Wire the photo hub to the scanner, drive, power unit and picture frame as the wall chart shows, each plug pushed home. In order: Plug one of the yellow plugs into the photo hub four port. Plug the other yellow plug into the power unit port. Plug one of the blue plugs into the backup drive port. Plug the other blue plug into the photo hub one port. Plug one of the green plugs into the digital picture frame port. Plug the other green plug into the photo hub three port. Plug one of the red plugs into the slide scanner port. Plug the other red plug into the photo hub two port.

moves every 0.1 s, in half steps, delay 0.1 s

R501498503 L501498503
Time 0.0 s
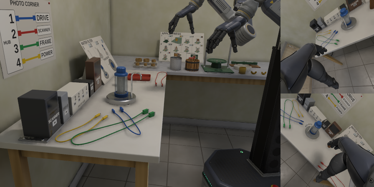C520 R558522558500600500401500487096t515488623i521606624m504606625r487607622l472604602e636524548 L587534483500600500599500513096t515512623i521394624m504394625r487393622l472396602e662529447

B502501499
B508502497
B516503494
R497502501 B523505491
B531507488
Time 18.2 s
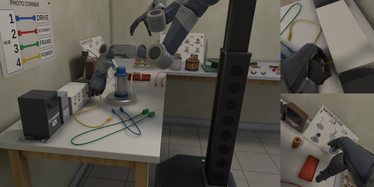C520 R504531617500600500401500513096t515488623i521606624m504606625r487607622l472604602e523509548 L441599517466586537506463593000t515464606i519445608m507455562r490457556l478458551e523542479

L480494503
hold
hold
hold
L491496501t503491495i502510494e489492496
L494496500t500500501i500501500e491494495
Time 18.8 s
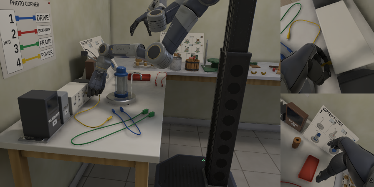C520 R504531616500600500401500513096t515488623i521606624m504606625r487607622l472604602e523509548 L440599517465586537505462593000t515464606i519445608m507455562r490457556l478458551e522541479

L494496500500500500500t500502500i500499500e494498500
Lt501503500i500497500e495498502
L499498502t501504500i500496500
L506490502t501507501i499490499m500501503r500501502l500501501
L522470498t501507500m500501506r500502504l500500503
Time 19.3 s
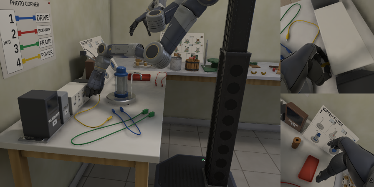C520 R503532617500600500401500513096t515488623i521606624m504606625r487607622l472604602e523509548 L438599517465586537505462593004t515467606i519442608m506455562r490457556l478458551e521541479

L541452492t502503500r500501503l500501503
L558452481497510501500m500500506r500503504l501502506
L567460470496522500500m500500505r500501505
L551478461493534497500m500501505l500500503
L526494454490544498500r500499503l500500502e547514466
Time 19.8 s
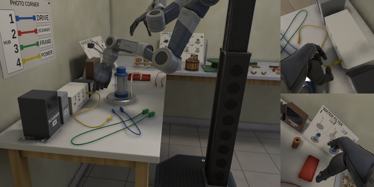C520 R503531617500600500401500513096t515488623i521606624m504606625r487607622l472604602e523509548 L450588514468587538512464592013t517473606i518433607m507456571r490461562l478461557e532546473

L514502452489550500500e545510466
L511504453489550500500
L513504454489550500500r500500501
L515504454490550503500
L515504454490550505500
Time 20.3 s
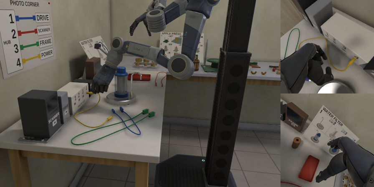C520 R503531616500600500401500513096t515488623i521606624m504606625r487607622l472604602e523509548 L455588501486591540552472581013t517473606i518433607m506457574r490460566l478461559e545550466

L515506454490550505500
L515508454492550505500e540504491
L513508454492550505500e535500487
L515508454491550507500e529500490
L517510455493550508500e526498486
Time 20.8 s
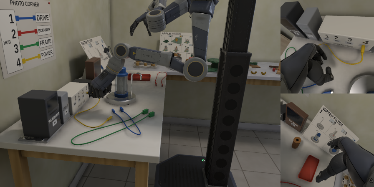C520 R503531617500600500401500513096t515488623i521606624m504606625r487607622l472604602e523509548 L459590488500593536585481550013t517473606i518433607m506457574r490460566l478461559e558552464

L515512454495550509500
L515512454495550509500
L515514454495550509500
L517514455496550509500
L517516455496550509500
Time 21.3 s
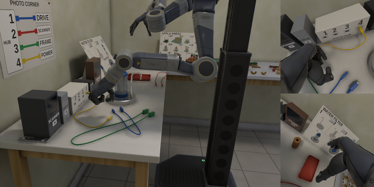C520 R503531616500600500401500513096t515488623i521606624m504606625r487607622l472604602e523509548 L463594476508596528599490506013t517473606i518433607m506457574r490460566l478461559e563550458

L517516455498550510500e496474449
L517516455500550511500e489472449
L514514456500546511500
L507508475500528506500
L505502493500510504500
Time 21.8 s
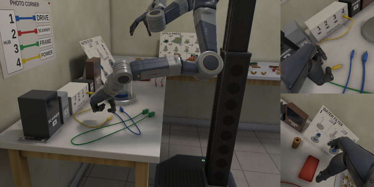C520 R503531616500600500401500513096t515488623i521606624m504606625r487607622l472604602e523509548 L468599463511597523592499462013t517473606i518433607m506457574r490460566l478461559e562543446

L504498501499502502500
hold
L504500506
L511518521500496500500
L519534535500494500500
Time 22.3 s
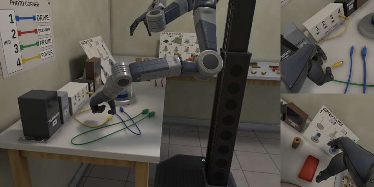C520 R503531616500600500401500513096t515488623i521606624m504606625r487607622l472604602e523509548 L468600462510597522591500457013t517473606i518433607m506457574r490460566l478461559e562543445

L515538529500496500500
L507534511
L501528503
L500520500
hold
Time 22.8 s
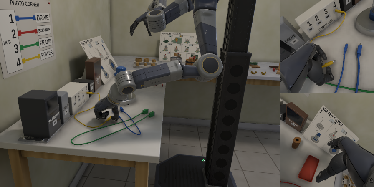C520 R503531617500600500401500513096t515488623i521606624m504606625r487607622l472604602e523509548 L470609467510597522592500460013t517473606i518433607m506457574r490460566l478461559e564547451

L504502501
hold
Lt500501501
Lt500497501i500504500
Lt500496501
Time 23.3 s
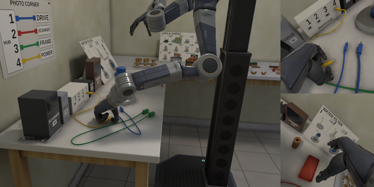C520 R503531616500600500401500513096t515488623i521606624m504606625r487607622l472604602e523509548 L470610467509597522592500460012t517472606i518433607m506457574r490460566l478461559e563547451

Li500505501
Lt500497500i500505500
Li501505500
Lt500498500i501505500
Lt500497500i501505500
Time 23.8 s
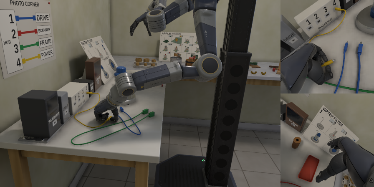C520 R503531616500600500401500513096t515488623i521606624m504606625r487607622l472604602e523509548 L470610467509597522592500460004t518468606i518441608m507457574r490460566l478461559e563547451

Li500505500
Lt500501500i499500500
Lt500499499i500502498r500500499
Lt501496498i501504497m500500497r500500497l501500498
Lt501495498i501505498
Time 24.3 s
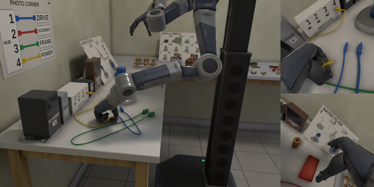C520 R503531616500600500401500513096t515488623i521606624m504606625r487607622l472604602e523509548 L470610467509597522592500460001t518466605i519444607m507457574r490460565l478461559e563547451

Lm500500497r500500497l501499497
Lt500495498i501506498m500500497r500500497
Lm500500497r500500497l500500498
Lt500495498m500500497r500500497l500500498
Lm500500497r500500497l500500498
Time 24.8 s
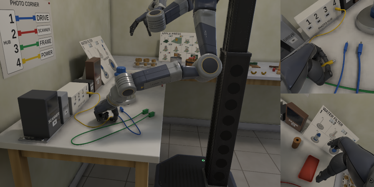C520 R503531616500600500401500513096t515488623i521606624m504606625r487607622l472604602e523509548 L470610467509597522592500460000t518465605i519445607m507457568r490460561l479460555e563547451

hold
Lm500500497r500499498l500499498
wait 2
Lm500499498r499499499l500499498
L502498501
L502492501
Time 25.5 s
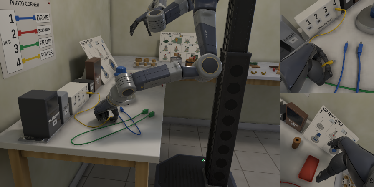C520 R503531616500600500401500513096t515488623i521606624m504606625r487607622l472604602e523509548 L470610467509597522592500460000t518465606i519445607m507456564r490459557l478459552e563547451

L501480503i501505498m500499500r500499499
L500446504500496500500t500498499i500503498e509494488
L502414507501490498500i500503499m500500502r500499501l501501501e513492483
L500400511501482496500m500501503r500500502l501501502
L496404522502474494500i501504498
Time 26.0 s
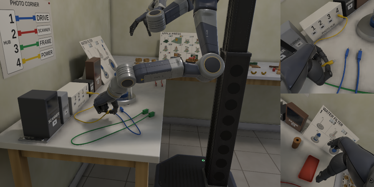C520 R503531616500600500401500513096t515488623i521606624m504606625r487607622l472604602e523509548 L470599467509597523593500463000t518465606i519444608m507455563r490458556l478458551e566546449

L488424544503466493500t500497499i501505497m500500501
L480450570503460493500t500496498m500499499r500500499l500500499
L477474585503458493500i501506496m500499498r500499498l500499499
L474492593505458493500t501495497
L473498595505458493500t501495498
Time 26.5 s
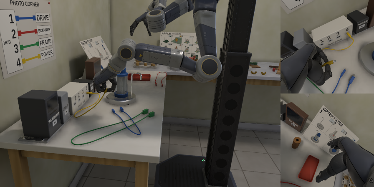C520 R503531616500600500401500513096t515488623i521606624m504606625r487607622l472604602e523509548 L465582481507596528600494495000t517465606i519445608m507455564r490458557l478459552e563549455

L475498595505458493500t501494498i501507497m500500499
L475500595506458496500e444498518
L473500595508458496500e433492513
L473498595508458496500e423488518
L475500595508458496500e417484527
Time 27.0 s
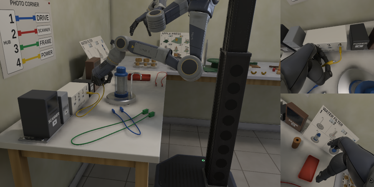C520 R503531616500600500401500513096t515488623i521606624m504606625r487607622l472604602e523509548 L457582507501594534594487533000t518465606i519445608m507455563r490457556l478458551e550549462

L476502593507458498500e418480538
L478506588509456499500e422478548
L484516566509454499500
L493526542509458499500
L499518521506474500500
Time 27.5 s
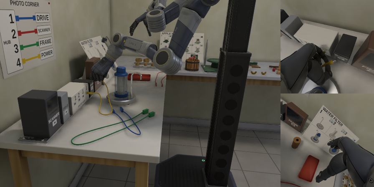C520 R503531617500600500401500513096t515488623i521606624m504606625r487607622l472604602e523509548 L450584530488592538572482566000t518465606i519445608m507455563r490457556l478458551e530545472

Lt500495498i501505497l500500499
L503500499t500497499i501504498
Li501503498m500500502r500501501l500501501
L502500501500500500500m500501503r500501502l501501502
Ll501501502
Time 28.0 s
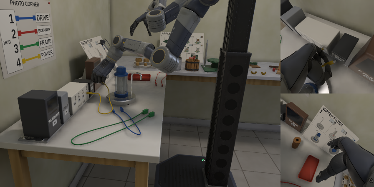C520 R503531617500600500401500513096t515488623i521606624m504606625r487607622l472604602e523509548 L449587533484590539564480574001t517466606i519445608m507455563r490457556l478458551e528545475

L501504503499490497500t501495498i501505497
L502514505498474493500i501506497m500500499r500500499
L502522507496464492500t501494498m500499498r500499498l500499499
L499526508496460492500
L499526508497460490500t501494497m500499498l500499499
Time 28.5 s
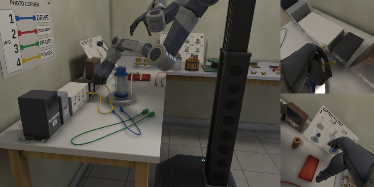C520 R503531617500600500401500513096t515488623i521606624m504606625r487607622l472604602e523509548 L449590534481592535550478584000t517465606i519445608m507456565r490458557l479459552e524543480

L501524509495460490500
L501524509495460492500
L499524508496460492500
L496518505498468493500
L492506504
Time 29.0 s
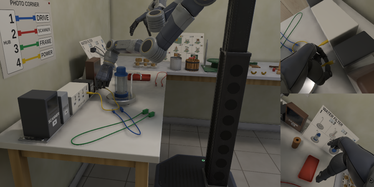C520 R503531617500600500401500513096t515488623i521606624m504606625r487607622l472604602e523509548 L448598536478595524513479597000t517465606i519445608m507455563r490457557l478458551e517537494

L490498503
L491498501
L492498499500500500500r499500499
L494498500
L493496502t502493497i501507496
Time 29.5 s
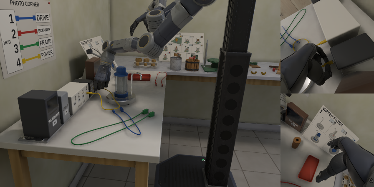C520 R504531617500600500401500513096t515488623i521606624m504606625r487607622l472604602e523509548 L446599536478595522506479598000t517465606i519445608m507455563r490457556l478458551e514533498

Lt502492497i501508495
Lt502491496i501509494
Lt503490495i502511493
Lt503489494
Lt503483491i503516489
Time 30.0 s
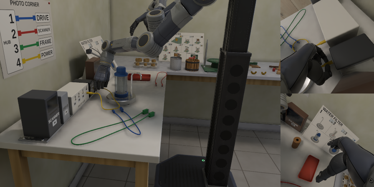C520 R504531617500600500401500513096t515488623i521606624m504606625r487607622l472604602e523509548 L445599536478595522506479598000t517465606i519445608m507455563r489457556l478458551e514533499

Lt503482490i504517488
L494498500500498500500t503482489i504518487
L491498501
L489496500499498502500
L487496500
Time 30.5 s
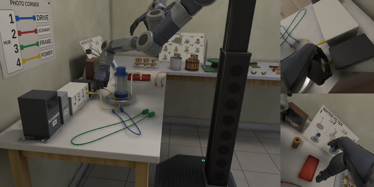C520 R504531617500600500401500513096t515488623i521606624m504606625r487607622l472604602e523509548 L445599537478595521505479598000t517464606i519445608m507455563r489457556l478458551e513532500

L485496501502498501500t504482490
L482494502502498501500
L482494504
L480494503499498502500
L484496503
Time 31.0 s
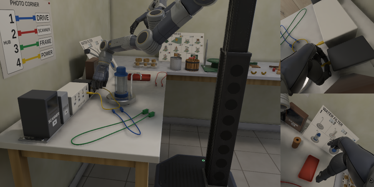C520 R504531617500600500401500513096t515488623i521606624m504606625r487607622l472604602e523509548 L443599537478595521503479598000t515464606i519445608m507455563r489457556l478458551e512530502

hold
hold
hold
L489496502t503491495i502510494
L493496502t501500500i500501500
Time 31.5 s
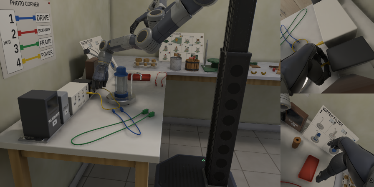C520 R504531617500600500401500513096t515488623i521606624m504606625r487607622l472604602e523509548 L443599537477595520502480598000t514464606i519445608m507455563r489457556l478458551e511529503

Lt500502500i500499500
Lt501503500i500498500
L500496500t500504501i500497499
L506490500t501507501i499491499m500501503r500501502l500501501
L518468496t502506501i499490499m500501506r500500504l500500503e500506478
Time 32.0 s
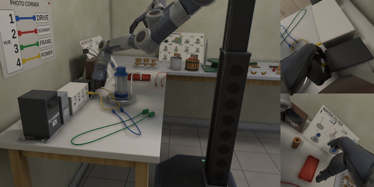C520 R503532617500600500401500513096t515488623i521606624m504606625r487607622l472604602e523509548 L441599537477595521502479598004t515467606i518442608m507455563r489457556l478458551e511529503

L531444492t502503500i499494500r500501503l500501504e503516463
L542428484500506500500m499500506r500502506e511524453
L550418476499514497500t501500500i500501500m499500505l501503504e518526447
L546414462495526496500m500501505r500501505l501502503e515520442
L539414453493538495500r500500502l501501503
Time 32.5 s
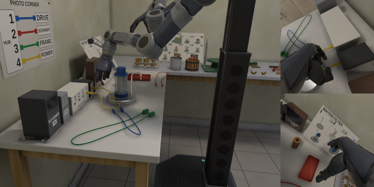C520 R503531617500600500401500513096t515488623i521606624m504606625r487607622l472604602e523509548 L450583534478595522507479598013t517472606i517433608m506456571r490460563l478460556e514535492

L533416446493544495500r500500502
L534418444491546495500
L532422444491546495500l500500501e504496437
L530426447491546496500e481466414
L533430446491546496500e473444396
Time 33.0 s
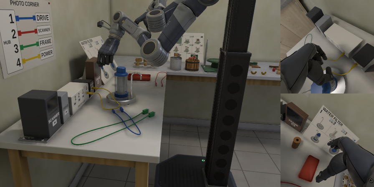C520 R503531617500600500401500513096t515488623i521606624m504606625r487607622l472604602e523509548 L460561520491597522544484588012t517472607i517434608m506457574r490460566l479461559e518537475

L535436441491548496500e487444399
L537442441490550498500e507460413
L538446444490550498500e522474425
L536450445490548498500e530478430
L534454444491548501500e539470425
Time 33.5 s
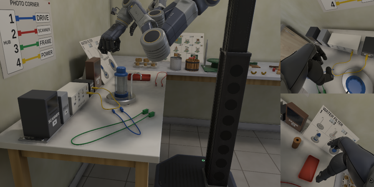C520 R503531616500600500401500513096t515488623i521606624m504606625r487607622l472604602e523509548 L469544505501599515579490561012t517472607i517434608m506457574r490460566l478461560e517526450

L531462445490548503500e547460415
L527468444490548503500e559466422
L529474445492550504500e578482435
L533478446494550504500e593494445
L542484445494548504500
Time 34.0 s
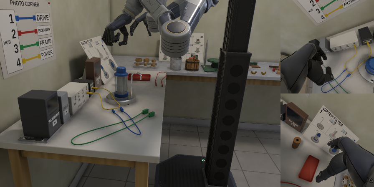C520 R503531616500600500401500513096t515488623i521606624m504606625r487607622l472604602e523509548 L477534489503600505598496520012t517472607i517434608m506457574r490460566l478461560e533518429

L547488447493546506500
L536492467494532504500
L516496487497514501500
L503500499
hold
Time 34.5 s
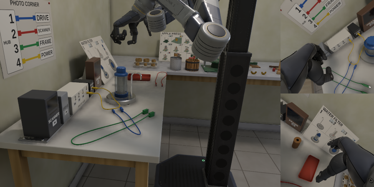C520 R504531616500600500401500513096t515488623i521606624m504606625r487607622l472604602e523509548 L486531478500600500599500487012t517472607i517434608m506457574r490460566l478461560e555520422

hold
hold
hold
L506498502
L504498501
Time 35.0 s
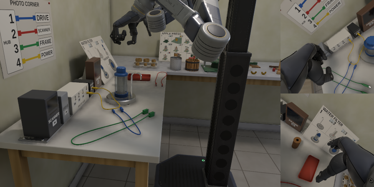C520 R503531616500600500401500513096t515488623i521606624m504606625r487607622l472604602e523509548 L486532478500600500599500487012t517472607i517434608m506457574r490460566l478461560e556520422

hold
hold
hold
B500501502
B501507509
B502517520
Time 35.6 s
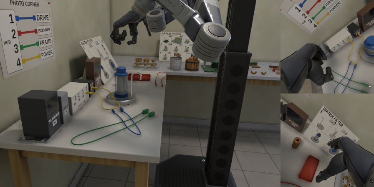C520 R503531616500600500401500512096t515488623i521606624m504606625r487607622l472604602e523509548 L486531477500600500599500487012t517472607i517434608m506457574r490460566l478461560e556520422

B503527533
B504536544
B505543553
B506550561
B506555568
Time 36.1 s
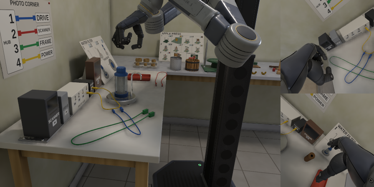C520 R487532583500600500400500497096t515488623i521606624m504606625r487607622l472604602e519509523 L493532443500600500600500503012t517472607i517434608m506457574r490460566l478461560e568520403

B506558573
B505560575
B505561575
B506559573
B506556569
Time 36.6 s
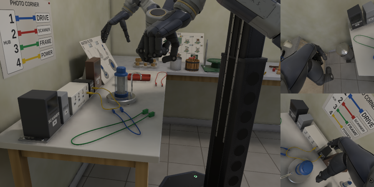C520 R473531520500600500405500469096t515488623i521606624m504606625r487607622l472604602e519509472 L517532387500600500595500531012t517472607i517434608m506457574r490460566l478461560e600520370

B505551563
B505545556
B504537547
B504529536
B503520525
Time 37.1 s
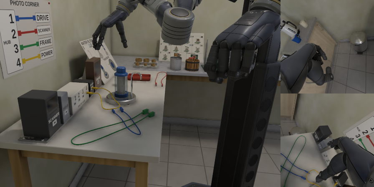C520 R475531470500600501414500450096t515488623i521606624m504606625r487607622l472604602e530509431 L546532350500600501586500550012t517472607i517434608m506457574r490460566l478461560e632520350

B502510513
hold
hold
hold
hold
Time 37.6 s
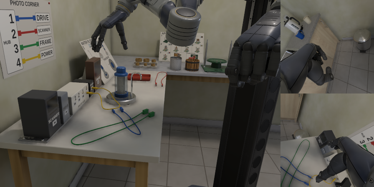C520 R475532463500600500415500447096t515488623i521606624m504606625r487607622l472604602e534509423 L550531346500600500585500553012t517472607i517434608m506457574r490460566l478461560e639520346

hold
hold
hold
hold
hold
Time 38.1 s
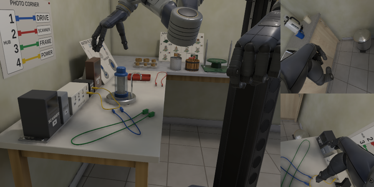C520 R476531462500600500415500447096t515488623i521606624m504606625r487607622l472604602e534509422 L551532345500600501585500553012t517472607i517434608m506457574r490460566l478461560e640520347

hold
Ri501500500r500489501l500498501
Ri502500500m501500500r500458494l502476507
Ri502500500m502500500r502437467l506446496
Rm502500500r503451448l507440468
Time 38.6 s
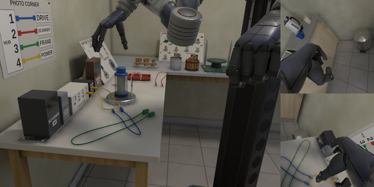C520 R476531463500600500415500447096t515488623i523605624m505606625r487575620l473588608e534509423 L551532345500600500585500553012t517472607i517434608m506457574r490460566l478461560e640520347

Rl505463455
Rl501490466
Rl500500486
Rt500501500i500498501m500499500r500500495l500501494
R493500502500514500500t500509501i500488501m500491500
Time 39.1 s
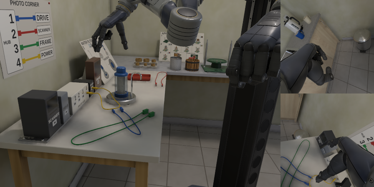C520 R476531463500600500415500447096t515488623i523606624m506606625r490540570l478538562e534509423 L551532345500600500585500553012t517472607i517434608m506457574r490460566l478461560e640520347

R478502502497534501500t500511501i500486501m500488500
R467504503497546501500t500514501i501489500m500488500
R465504502498550499500t500512500i501490500m500488500
R473506505497550501500t500512500i500489500m500488500e541498492
R483508506499550502500t500513500i500489500m500488500
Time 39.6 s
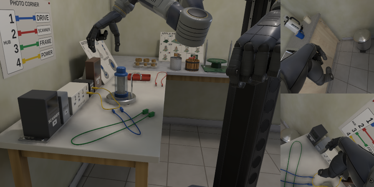C520 R469532462500600498402500480067t515505624i524587626m506589625r490540566l479539560e541509421 L551532345500600500585500553012t517472607i517434608m506457574r490460566l478461560e640520347

R496510509499550502500t500512500i500489500m500488500
R508512514499550502500t500510500i500488500m500488500
R516514519497552503500t500509500i500487500m500488500
R519516518497552501500t500509500i500493500m500490500e552502504
R517516517499550502500t500508500i500495500m500495500e545500504
